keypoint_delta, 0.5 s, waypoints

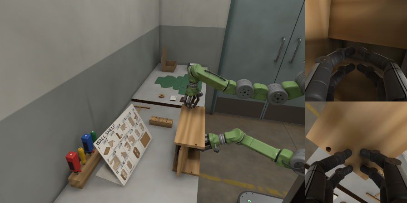R 258 669 1072, -1 100 1, -86 -1 -51, 14, tips 18 -15 146, 18 15 146, -18 15 146, -18 -14 146. L 253 803 837, -91 37 16, -37 -93 5, 3, tips 19 9 147, 18 -9 147, -18 -9 146, -18 10 146. Base. Camera 916, 0 51 86, 100 1 0

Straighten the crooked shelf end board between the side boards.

R499519500491500492515501506t500513495i500481492m500481492r500519492 L440501516501501500501500500 B500500500
